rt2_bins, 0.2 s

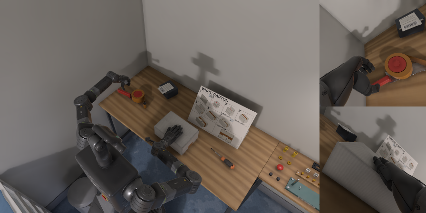R 486 40 849, 42 5 -91, 90 12 42, 29, tips 54 105 74, 27 143 96, 5 154 101, -18 146 97, -40 123 85. L 555 601 928, 0 0 -100, -96 -28 0, 44, tips 15 -17 124, 21 -76 125, 4 -76 125, -13 -77 122, -28 -80 109. Base. Camera -134 -522 2273, 42 45 -78, 70 -71 -3

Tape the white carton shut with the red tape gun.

0 128 128 128 128 128 128 184 129 128 128 128 127 129 128 128 128 128 127 129 128 128 128 129 128 99 128 128 128 138 128 128 128 128 128 128 128 128 128 128 128 128 128 128 128 128 128 128
